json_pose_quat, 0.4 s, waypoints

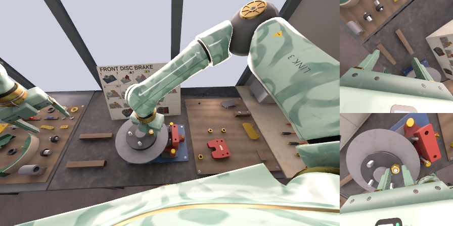R 358 17 134, 1 0 -100, -50 -87 0, 30. L 430 368 220, 0 0 -100, 53 -85 0, 89. Base. Head -12 54. Camera 124 -15 576, 57 -12 -81, -21 -98 0
{"right": {"position": [0.358, 0.017, 0.134], "rotation": [0.001, 0.966, -0.257, 0.004], "gripper": 0.030}, "left": {"position": [0.430, 0.368, 0.220], "rotation": [0.001, -0.962, -0.273, 0.001], "gripper": 0.089}, "base": [0.000, 0.000, 0.000], "head": [-0.208, 0.943]}

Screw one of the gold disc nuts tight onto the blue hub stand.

{"right": {"position": [0.358, 0.017, 0.133], "rotation": [-0.001, 0.987, 0.163, 0.003]}, "left": {"position": [0.429, 0.367, 0.220]}, "head": [-0.195, 0.944]}
